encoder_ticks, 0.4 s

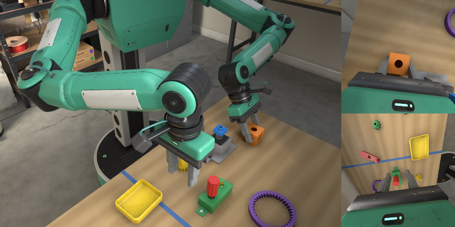R joints 77 34 -59 68 -109 106 107, 734 -314 172, 1 1 -100, -98 -19 -1, 42. L joints 72 22 -87 97 -138 86 87, 650 47 24, 50 10 -86, 18 -98 -1, 47. Torso joints 605. Base. Camera 1026 -559 630, -63 47 -62, 59 81 0
2927,2440,1375,2822,803,3258,3260,42,2862,2296,1054,3154,474,3030,3039,47,605,0,0,2048

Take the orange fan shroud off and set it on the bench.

2927,2440,1375,2821,803,3258,3260,42,2862,2296,1054,3154,475,3031,3038,75,605,0,0,2048
